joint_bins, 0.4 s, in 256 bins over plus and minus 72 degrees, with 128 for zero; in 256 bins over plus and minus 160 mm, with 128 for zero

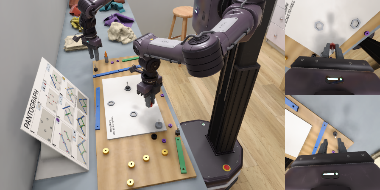R joints 93 24 -119 54 -69 18 82, 618 -250 885, -1 0 -100, 65 -76 0, 33. L joints 86 45 -106 115 -73 -11 106, 391 164 863, 0 0 -100, -79 -61 0, 18. Torso joints 751. Base. Camera 540 924 1541, -12 -77 -63, -98 18 -3

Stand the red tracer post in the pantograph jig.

122 124 126 118 132 130 125 76 129 98 122 121 133 129 140 0 129 128 128 128
